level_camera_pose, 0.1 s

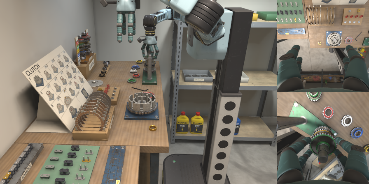R 71 430 1479, 0 100 0, -56 0 83, 59, tips 19 -37 130, 19 38 131, -19 38 131, -19 -37 131. L -43 175 880, 0 100 0, 6 0 100, 112, tips 19 66 131, 19 -66 131, -19 -66 131, -19 66 131. Base. Camera 561, 0 42 91, 100 0 0
R518607620500600500444500583059t500500500i500500500m500500500r500500500 L489544470500600500506500600112t500500500i500500500m500500500r500500500 B500500500

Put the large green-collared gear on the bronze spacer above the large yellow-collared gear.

R518609620500600500444500583046t500504500i500493499m501493499r501507499
